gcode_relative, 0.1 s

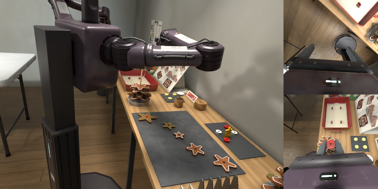R 450 -8 266, 28 65 -71, 92 -39 0, 28. L 384 403 255, 0 0 -100, 5 -100 0, 110. Base. Camera -368 -758 555, 66 64 -40, 72 -68 10

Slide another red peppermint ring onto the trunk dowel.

T1 G91 G1 X-3.6 Y14.0 Z1.8 A-0.1 B0.1 C0.8 S23.8
T2 G91 G1 X0.0 Y0.6 Z-0.2
